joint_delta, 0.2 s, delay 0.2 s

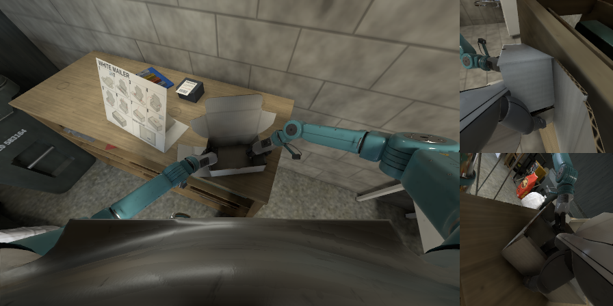R joints 59 35 -93 76 102 -38 -73, 443 -132 21, 14 -2 -99, -8 100 -3, 37, tips 16 26 124, 21 78 125, 4 77 125. L joints 10 27 -46 94 2 -18 -42, 460 97 35, 82 9 -56, -12 99 0, 0, tips 13 -36 125, 23 -47 124, 5 -50 122. Torso joints 450. Base. Head 0 60. Camera 95 0 640, 51 0 -86, 0 -100 0

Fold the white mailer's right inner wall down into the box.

R464506552470570480401487t501512497i500492499m500495499 L499499501490498506500500t511469486i496512494m500512493 B500500500
